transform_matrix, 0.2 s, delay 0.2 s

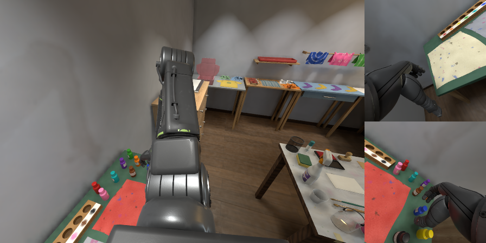R 250 -481 976, 0 0 -100, 91 -42 0, 43, tips 13 11 105, 20 67 105, 5 67 105, -8 34 56, -17 33 50. L 300 299 938, 0 0 -100, -100 0 0, 81, tips 13 10 103, 18 -89 104, 3 -90 105, -11 -90 102, -24 -88 86. Base. Head -86 35. Camera 59 -93 1529, 6 -82 -58, -100 -7 0
right matrix: 0.417 0.909 0.002 0.250 0.909 -0.417 0.004 -0.481 0.005 0.000 -1.000 0.976; gripper: 0.043; thumb: 0.013 0.011 0.105; index: 0.020 0.067 0.105; middle: 0.005 0.067 0.105; ring: -0.008 0.034 0.056; little: -0.017 0.033 0.050
left matrix: 0.000 -1.000 -0.002 0.300 -1.000 0.000 0.001 0.299 -0.001 0.002 -1.000 0.938; gripper: 0.081; thumb: 0.013 0.010 0.103; index: 0.018 -0.089 0.104; middle: 0.003 -0.090 0.105; ring: -0.011 -0.090 0.102; little: -0.024 -0.088 0.086
base: 0.000 0.000 0.000
head: -1.498 0.609

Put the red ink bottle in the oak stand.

right matrix: 0.417 0.909 0.003 0.249 0.909 -0.417 0.001 -0.479 0.002 0.003 -1.000 0.977; gripper: 0.044; ring: -0.009 0.034 0.056; little: -0.018 0.032 0.050
left matrix: 0.000 -1.000 0.000 0.299 -1.000 0.000 -0.002 0.301 0.002 0.000 -1.000 0.938
base: 0.004 -0.009 -0.004
